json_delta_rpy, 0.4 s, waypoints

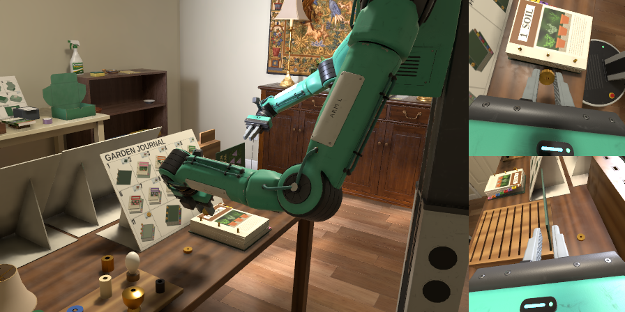R 547 -543 183, 23 85 -47, 96 -27 -1, 17. L 501 102 125, -14 -61 -78, -97 23 -1, 24. Base. Camera 131 1123 612, 26 -92 -29, -96 -28 3

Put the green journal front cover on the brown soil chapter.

{"right": {"position": {"x": 16.4, "y": 62.2, "z": -35.1}, "rotation": {"roll": 0.6, "pitch": 2.7, "yaw": 0.1}}, "left": {"position": {"x": 0.0, "y": 0.1, "z": 0.1}, "grip": 0.00}}
